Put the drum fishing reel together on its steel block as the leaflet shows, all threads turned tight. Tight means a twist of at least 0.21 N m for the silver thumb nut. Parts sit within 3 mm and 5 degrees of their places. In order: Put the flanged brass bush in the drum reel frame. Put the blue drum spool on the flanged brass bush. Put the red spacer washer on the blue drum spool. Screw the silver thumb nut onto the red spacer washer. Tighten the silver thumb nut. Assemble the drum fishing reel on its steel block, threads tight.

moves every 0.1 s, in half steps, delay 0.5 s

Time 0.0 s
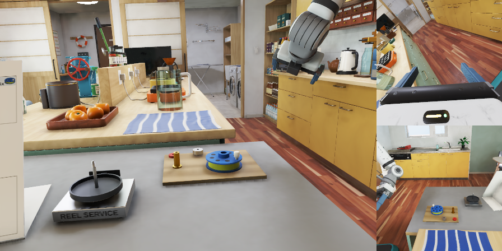C514 R580519465520548586584537460110e627419410

hold
B503500500
B510500500
B520500500
B529500500
B537500500
B544500500
B549500500
B551500500
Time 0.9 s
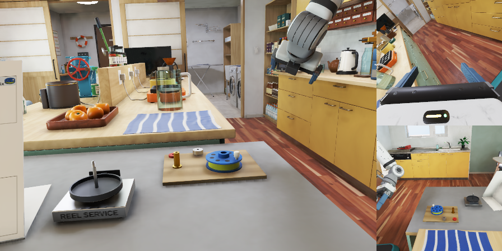C514 R577519464520548586584537460110e623419409

B550500500
B547500500
B541500500
B534500500
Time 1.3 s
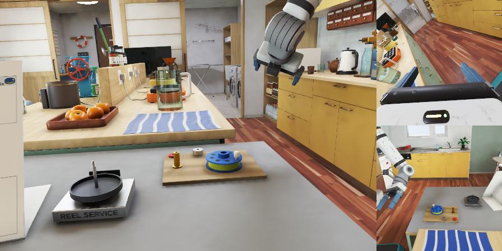C514 R560519461520548586584537460110e607419406

B525500500
B515500500
hold
hold
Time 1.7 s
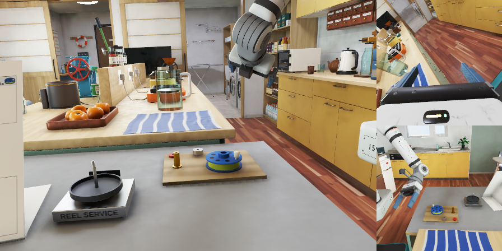C514 R542519457520547586584537460110e589419402

hold
hold
R497502497496496499460
R494504492493490496460
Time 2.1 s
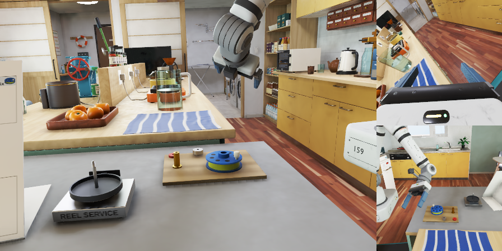C514 R535519455520547586584537460110e582420401

R488506484486480492460
R482510476480470488460
R475514468475460485466
R473518463472450482500
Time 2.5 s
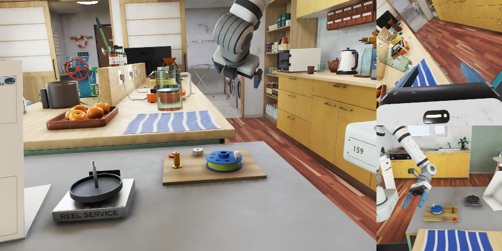C514 R535520455519548585584537460110e582419400

R467518460472444480500
R470518459472442480500
R468518458476440483500
R468518458478440483500
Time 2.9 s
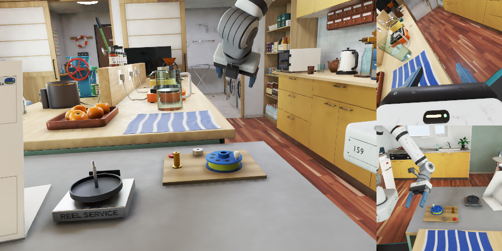C514 R532522451508557582593526473076e587417400

R470518459481438485500
R470516459483436487500
R472516459486436490500
R472514459488436492500
